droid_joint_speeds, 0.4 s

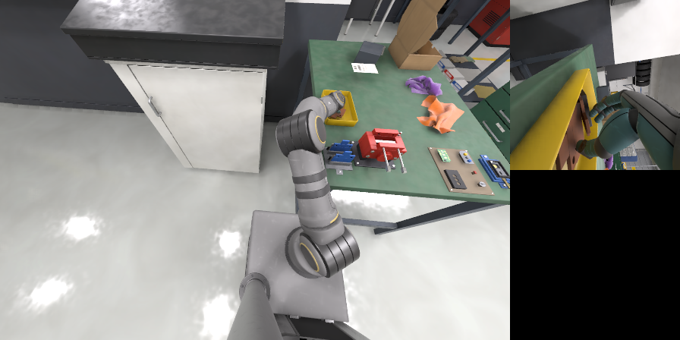R joints -32 50 -54 90 -19 -1 25, 655 -149 38, 23 -58 -78, 95 -2 30, 38, tips 12 15 105, 20 65 105, 5 66 105. Torso joints 428. Base. Camera 5 165 562, 48 5 -87, 10 -100 0

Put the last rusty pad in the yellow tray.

[-0.23, -0.01, -0.27, -0.01, 0.33, 0.32, 0.36, 0.72, 0.000, 0.029, -0.003, 0.000, -0.020, -0.001, 0.000, -0.020, -0.001, 0.000, 0.000, 0.000, 0.000]
